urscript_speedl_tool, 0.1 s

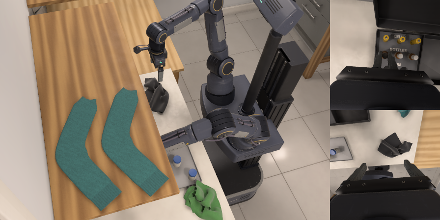R -2 1179 1049, 0 100 0, -30 0 95, 110. L -129 1369 586, -38 91 -12, -31 0 95, 16. Base. Camera 1466, 3 82 57, 100 -3 0

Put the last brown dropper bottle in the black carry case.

speedl(in_tool([0.000, 0.000, 0.000, 0.00, 0.00, 0.00]), a=5) # right
rq_move(0) # right
speedl(in_tool([-0.009, 0.000, 0.023, 0.00, 0.00, 0.00]), a=5) # left
rq_move(254) # left
set_base([0.000, 0.000, 0.00])
